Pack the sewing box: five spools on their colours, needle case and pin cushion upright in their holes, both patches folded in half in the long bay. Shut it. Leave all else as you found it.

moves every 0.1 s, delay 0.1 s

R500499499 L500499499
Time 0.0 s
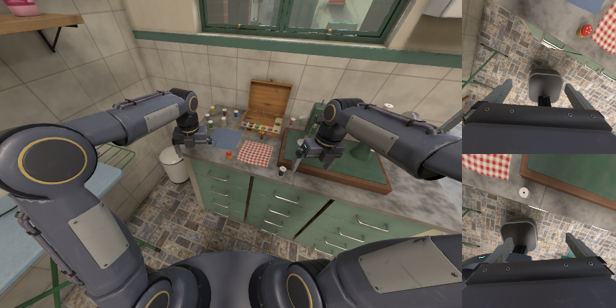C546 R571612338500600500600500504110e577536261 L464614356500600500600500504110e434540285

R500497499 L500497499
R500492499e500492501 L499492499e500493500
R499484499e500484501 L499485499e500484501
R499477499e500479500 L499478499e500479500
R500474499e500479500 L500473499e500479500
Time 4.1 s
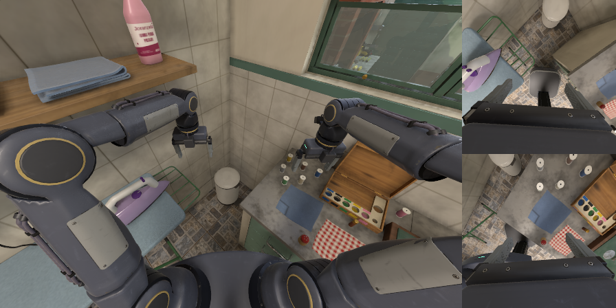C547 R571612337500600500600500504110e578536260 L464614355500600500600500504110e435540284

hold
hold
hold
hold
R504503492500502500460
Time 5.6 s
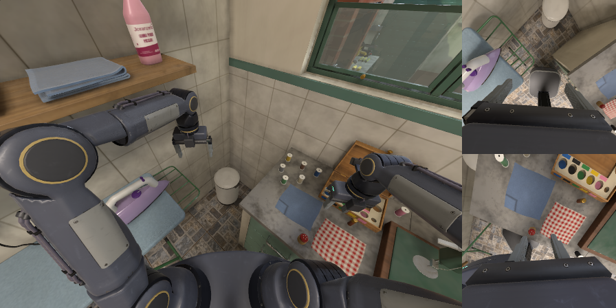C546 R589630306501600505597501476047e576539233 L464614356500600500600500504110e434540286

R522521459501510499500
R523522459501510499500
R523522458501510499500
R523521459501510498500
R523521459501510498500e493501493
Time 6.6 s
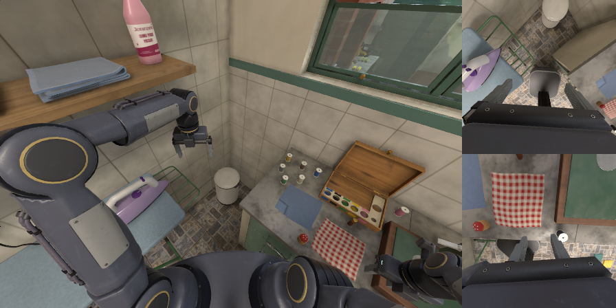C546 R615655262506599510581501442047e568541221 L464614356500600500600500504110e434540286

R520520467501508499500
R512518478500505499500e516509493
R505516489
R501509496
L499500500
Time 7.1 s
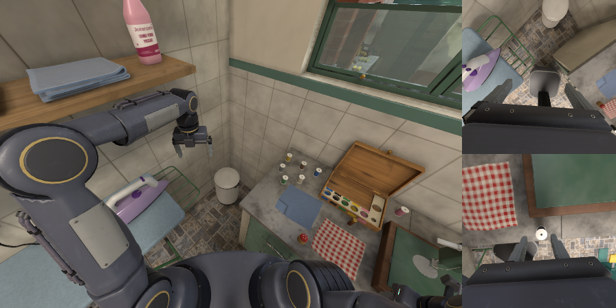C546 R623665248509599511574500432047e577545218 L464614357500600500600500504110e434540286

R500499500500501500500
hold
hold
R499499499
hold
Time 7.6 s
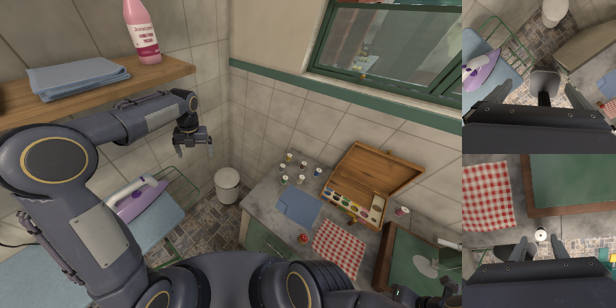C546 R623666248509599511573500432047e578545218 L464614357500600500600500504110e434540286

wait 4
R499499499
hold
hold
hold
R502506499
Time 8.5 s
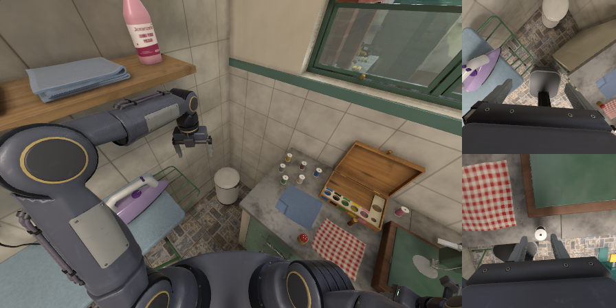C546 R623666248509599511573500432047e577545218 L464614357500600500600500504110e434540286

R504513498499500500500
R503517499
R501518499
R499517499
R499515499
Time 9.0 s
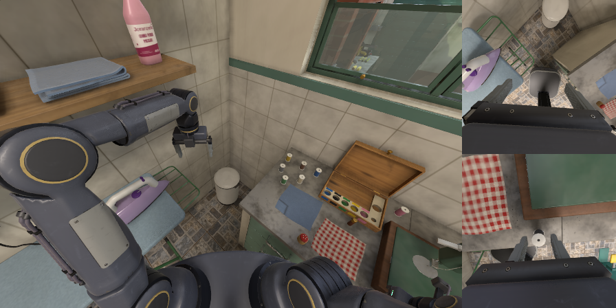C546 R624674247509599510573500432047e585548219 L464614357500600500600500504110e434540286

R499509500
hold
hold
R499499499500500499460
R499499499500500500460
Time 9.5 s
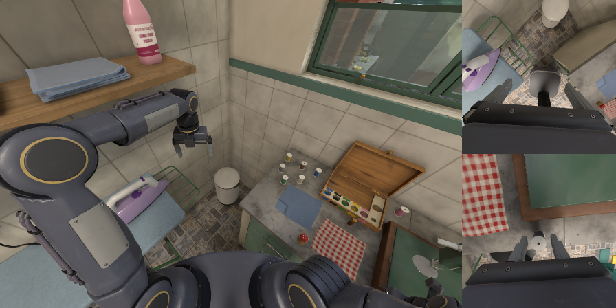C546 R624677248509599510573500432047e589550220 L464614357500600500600500504110e434540286

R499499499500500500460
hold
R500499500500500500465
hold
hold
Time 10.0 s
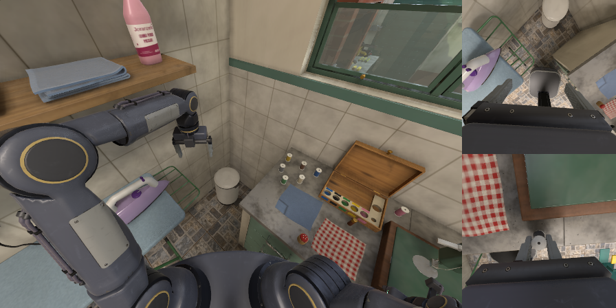C546 R624677248510599509573500432028e589550220 L464614357500600500600500504110e434540286

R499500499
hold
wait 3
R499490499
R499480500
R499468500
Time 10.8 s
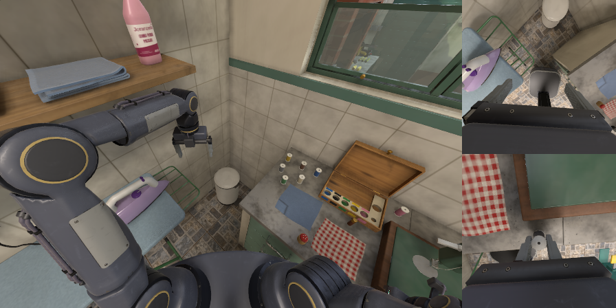C546 R624674248510599509573499432028e587549220 L464614357500600500600500504110e434540286

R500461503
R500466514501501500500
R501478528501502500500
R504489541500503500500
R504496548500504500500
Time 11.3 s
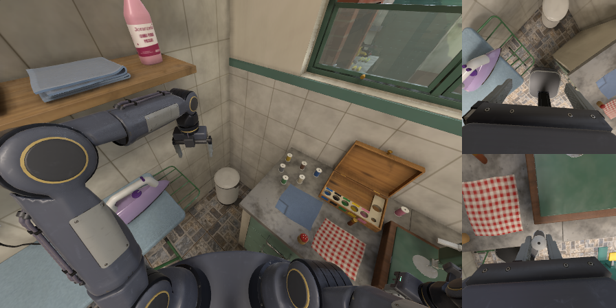C546 R625659256510599509572500430028e575542224 L464614357500600500600500504110e435540286

R503498546501503500500
R503499540501503500500
R503499538501503500500e512500528
R503499537501503499500e514504515
R503498538500503499500e519508503
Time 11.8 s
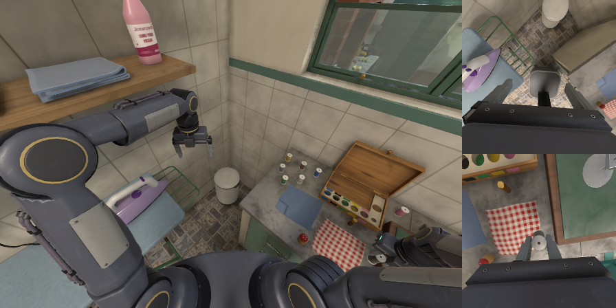C546 R627659280510599509567500426028e582539243 L464614356500600500600500504110e434540286

R502499540500503500500e527515496
R503499547501503500500e534520499
R504499551501504500500
R504498553500504500500
R503498553500504500500
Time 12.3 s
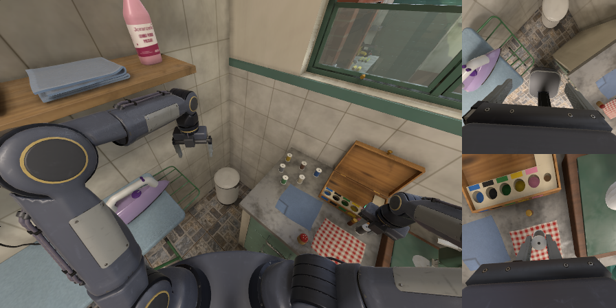C546 R629659304511599508562500421028e597547245 L464614357500600500600500504110e434540286

R502498553501504499500
R502498553501504499500
R503498552501503500500
R503499548501503500500
R502501542501503500500
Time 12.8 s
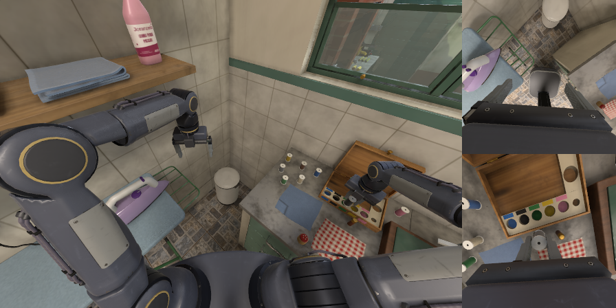C546 R631658333511599507556500417028e613561259 L464615356500600500600500504110e434540285

R501505530500502499500
R500510516500501499500e510518514
R499510505e509515504
R499505500
hold
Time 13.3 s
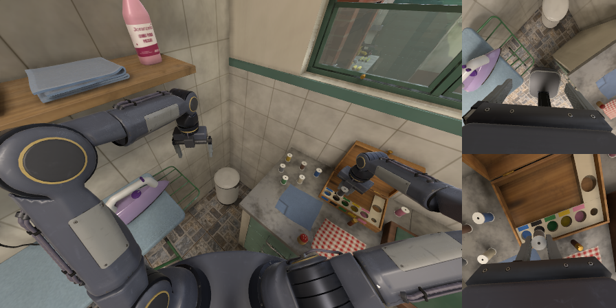C546 R632663344512599507554499416028e619572269 L464615356500600500600500504110e434540285

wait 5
R499498499
R499498498
hold
hold
hold
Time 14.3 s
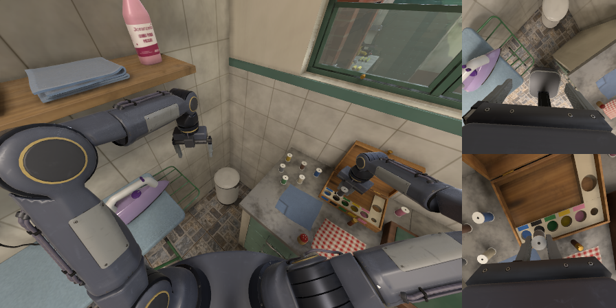C546 R632663344512599507554499416028e620572269 L464615356500600500600500504110e434540285

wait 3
R501506500
R502513500
R501516500
R499513499
R499513499
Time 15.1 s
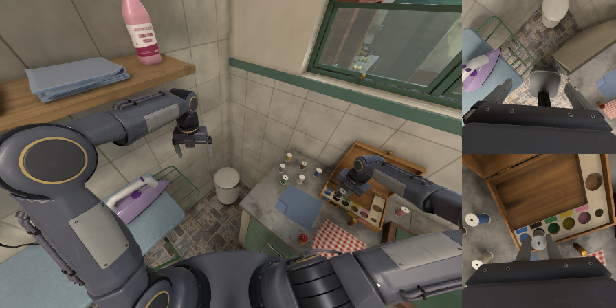C546 R633668345512599507554499416028e621575270 L464615356500600500600500504110e434540285

R499512499e506512501
R499512499e507514499
R499511498e506513499
R499506499
hold
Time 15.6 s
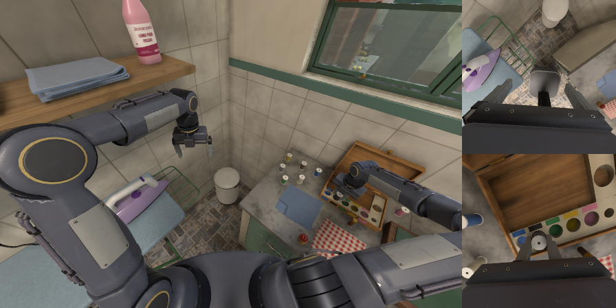C546 R632675344512599507554499416028e624581270 L464614356500600500600500504110e434540285

hold
hold
R499499499500500500510
R499499499500500500507
hold
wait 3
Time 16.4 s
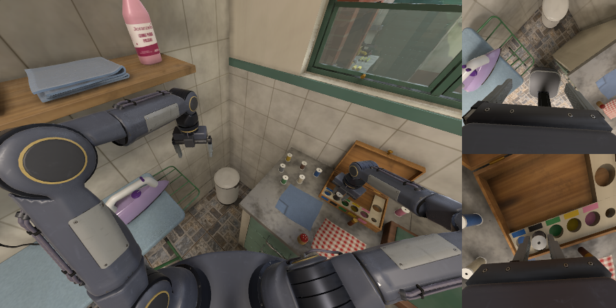C546 R632675345512599507554499416035e624581270 L464614356500600500600500504110e434540285

R499493499
R499484499
R501474498501501500500
R505467497
R515469495501502498512
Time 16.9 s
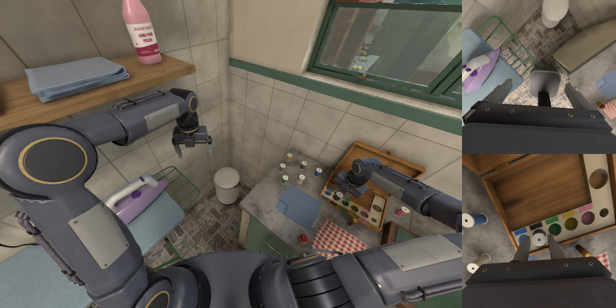C546 R633669345512599508553500415035e623578269 L464614356500600500600500504110e434540285

R529481492502503496500
R542493488503505494500
R549500486504505493500
R553503485505506492500
R554503484504506492500
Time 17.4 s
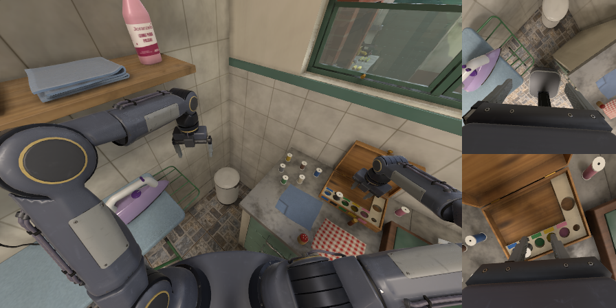C546 R650661340520597511548500412047e622575262 L464614356500600500600500504110e434540285

R553503485504506492500
R553503485504506491500
R554503484504506491500
R552502485504506492500
R550503485503506492500e506514502
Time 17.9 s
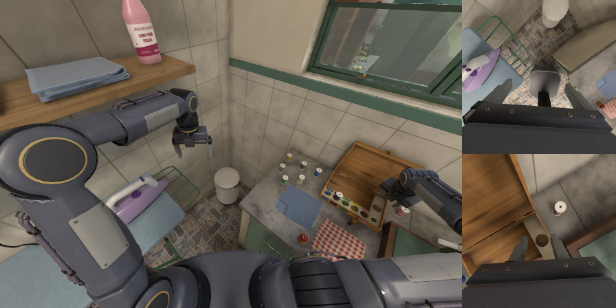C546 R680663332536592515537500407047e626581258 L463614356500600500600500504110e434540285

R545503487502505492500
R533505491502503494500
R519510494501502496500
R507510497501501498500
hold
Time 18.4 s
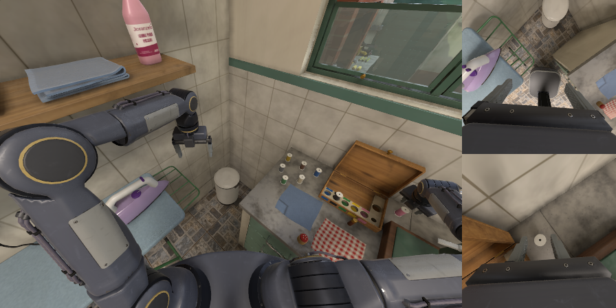C546 R701667327547587515530500405047e628589259 L463614356500600500600500504110e434540285

hold
hold
R499499499
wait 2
R500507499e503509500
R500515499e506517500
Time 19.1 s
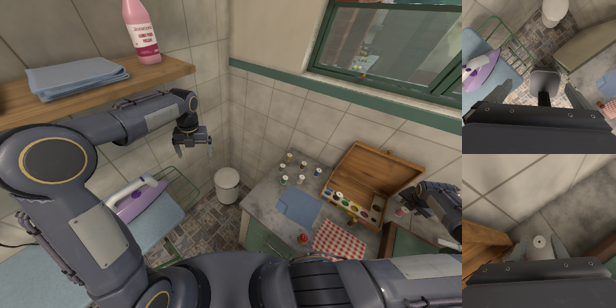C546 R701668327548587515530500405047e629590259 L463614356500600500600500504110e434540285

R500518499499501500500e505518501
R500514499e503513502
R499508500e501506502
hold
hold
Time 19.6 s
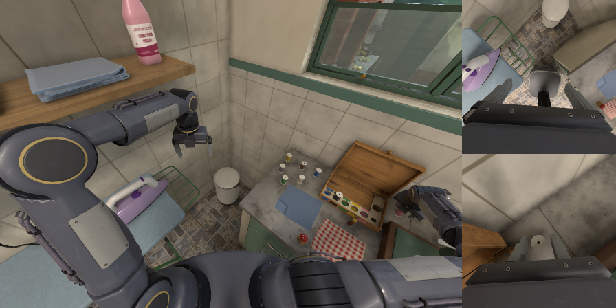C546 R702677327548587514529499404047e631597259 L463615356500600500600500504110e434540285

R499498499500500500460
R499498499500500500460
R499498499501500500460
R499499499501500500461
hold
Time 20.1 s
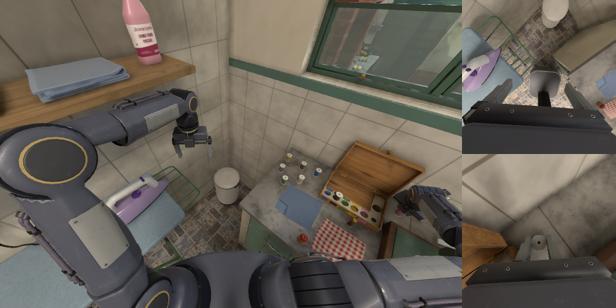C546 R702676327548587514529500404028e631597259 L463615356500600500600500504110e434540285

hold
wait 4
R499490499
R498480499
R494469498500501499500
R486466498500504500500
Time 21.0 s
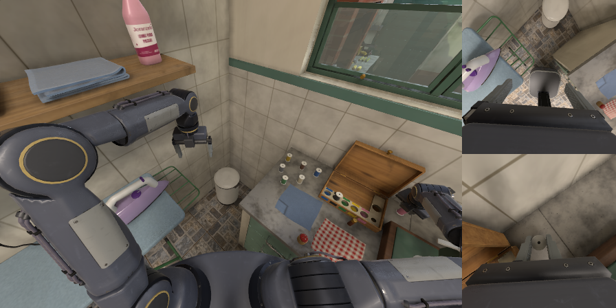C546 R701671327548587514529500404028e630594258 L463615356500600500600500504110e434540285

R472473497500509500500
R458483496500514500500
R450490495500516500500
R448492495500517500500
R446493494500517500500e490482505
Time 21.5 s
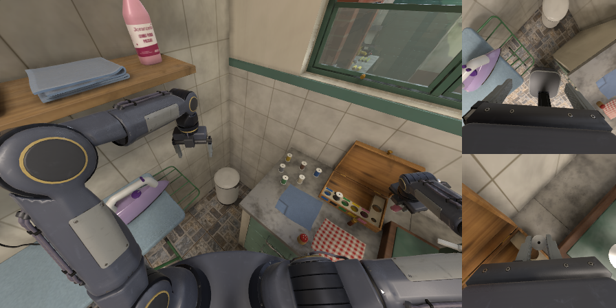C546 R682661325550586504508500400028e624578258 L463615356500600500600500504110e434540285

R447493495500517501500e492486505
R453495495500516501500e493489508
R463498496500512500500
R476506497500507500500
R488511499500504501500
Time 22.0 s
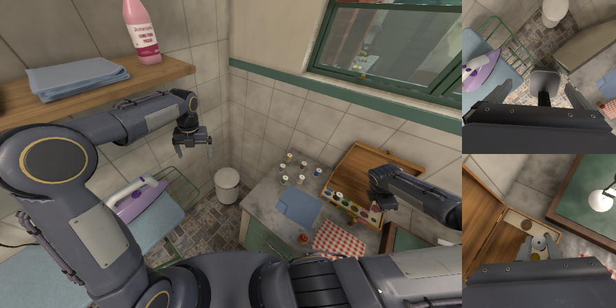C546 R659659323550586491481500402028e619570260 L464615356500600500600500504110e434540285

R495509499
R498502499500500500500
hold
hold
hold
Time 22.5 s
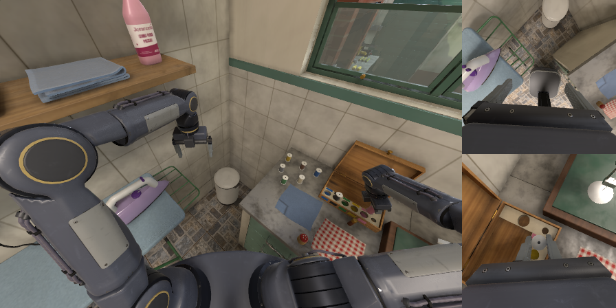C546 R657662323549587489479500402028e620571262 L464615356500600500600500504110e434540285

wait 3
R499506500
R499513500
R500515500
R499513499
R499512499
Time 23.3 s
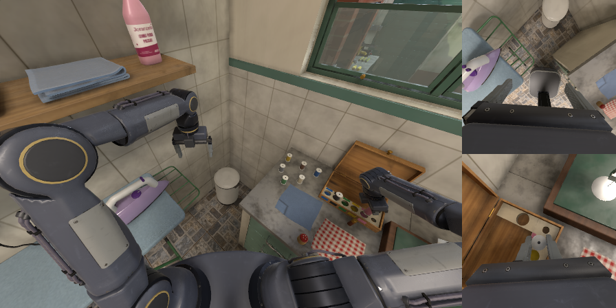C546 R657667323549587489479500402028e622575263 L464615356500600500600500504110e434540285

R499512499e506512500
R499511499e507515498
R499510498e507514498
R499506499
hold
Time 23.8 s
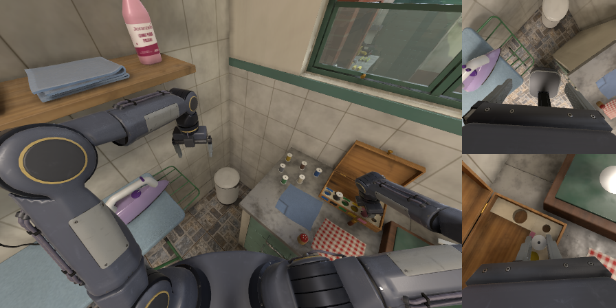C546 R657673323549587489479500402028e625581263 L464614356500600500600500504110e434540285

hold
hold
R499499499500500500510
R499499499500500500507
hold
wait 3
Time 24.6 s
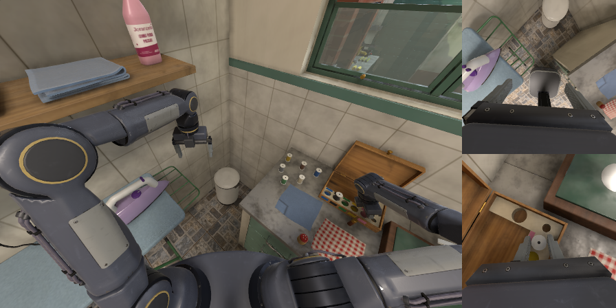C546 R657674323549587489479500402035e625582263 L464615356500600500600500504110e434540285

R499497499
R499491499
R499482499
R497471499500499500500
R493462500500498500500
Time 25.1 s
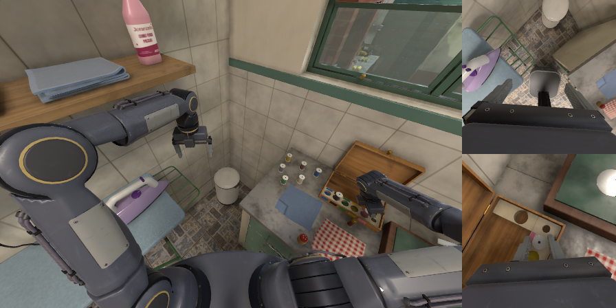C546 R657669323549587490479500402035e624579262 L463615356500600500600500504110e434540285

R487460501500497500500
R483464503500496500500
R485473502500496500500
R490482501
R495490500500499500500
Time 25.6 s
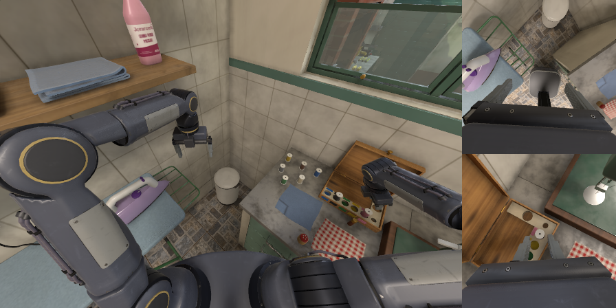C546 R650652324549587493485500401035e618567258 L464615356500600500600500504110e434540285

R498496500
hold
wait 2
R498497500501499500500
R495492501501497501500
R490484504502494503500
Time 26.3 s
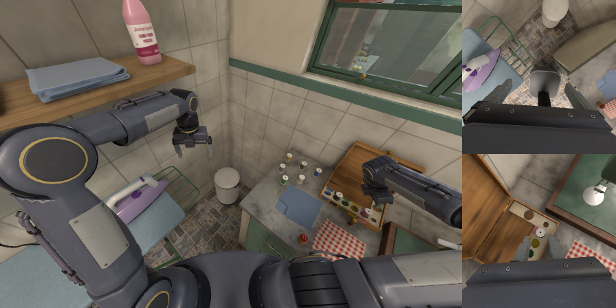C546 R649650325549587494487501401035e617566258 L464615356500600500600500504110e434540285

R485476507503491503500
R479469510503487504500e482479489
R473465513503484504500e478476489
R464460517504480503500e473474489
R457461518503477502500e470474490
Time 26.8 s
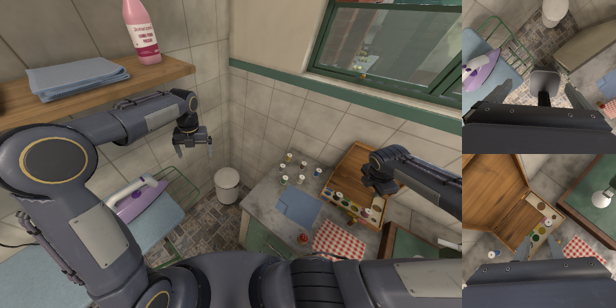C546 R638635331543590509510506401035e609556253 L464615356500600500600500504110e434540285

R449463520502474502500e466473494
R440468523500471501500e462473499
R434477522498469499500e460475505
R431487521497469499500e459478510
R429497519496469500500e460481516
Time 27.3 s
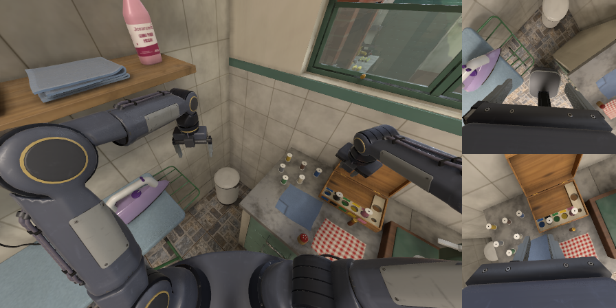C546 R608619343531590529559506419035e589542251 L464614356500600500600500504110e434540286

R430508515494470500500e463485520
R434517511493472500500e466489523
R440522506493475502500e471493524
R448524502493479503500e477496523
R457523500494482503500
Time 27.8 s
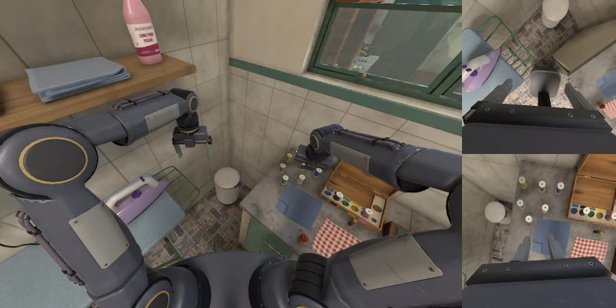C546 R573626350515594530591499458035e570534262 L464614356500600500600500504110e435540285

R466521498495486502500
R475516497497490502500
R486509497498494502500
R494503498
hold
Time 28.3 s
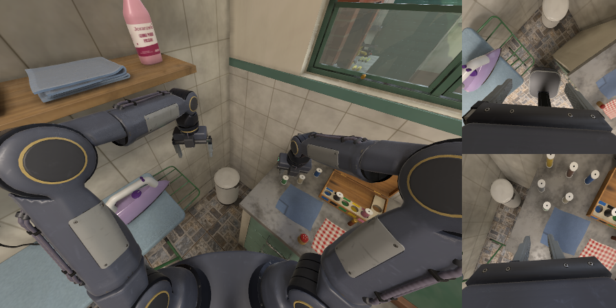C546 R559635349506597525597500478035e562534270 L464614356500600500600500504110e435540285

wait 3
R501499499
hold
R501499499
hold
hold
L499498494
L498497488
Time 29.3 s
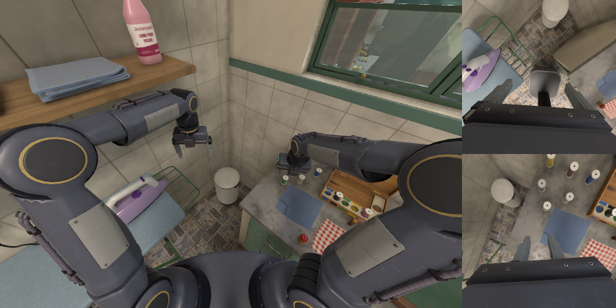C546 R559635349506597525597500477035e562534270 L464614356500600500600500504110e434540285

L497496481
L497495478
L498495481
L498496487
L499498493
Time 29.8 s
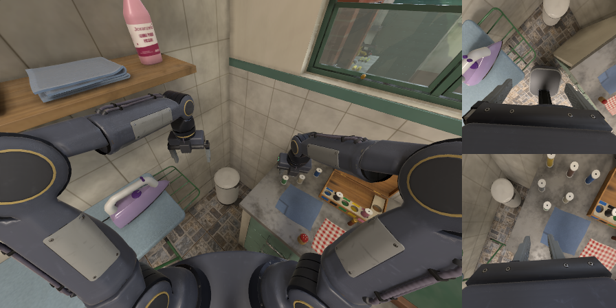C546 R559635349506597525597500477035e563534270 L462612347500600500600500504110e431537278

hold
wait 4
L499499498
hold
hold
hold
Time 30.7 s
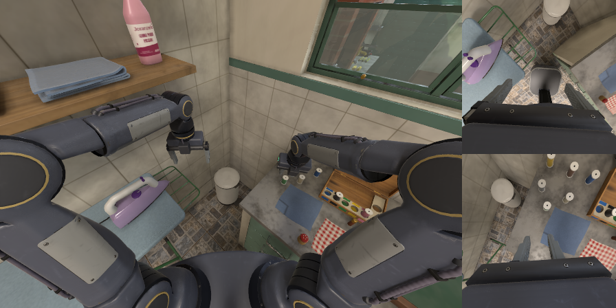C546 R559635349506597525597500477035e562534270 L462612346500600500600500504110e431537276

B500500499
B498498491
B495495476
B491491459
B488488445
B486486436
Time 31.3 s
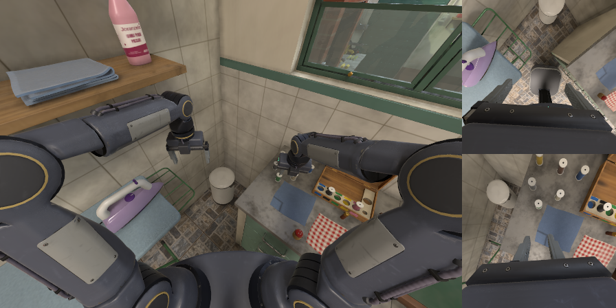C546 R559635349506597525597500477035e563534270 L462612346500600500600500504110e431537276

B485486433
L500499499 B486486434
B487488440
B490490451
B493493466
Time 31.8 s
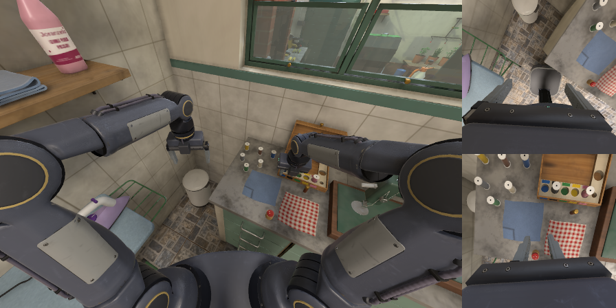C546 R559635349506597525597500477035e562534270 L462612346500600500600500504110e430537276

B497496483
B499497490
B499494481
B499489465
B499485450
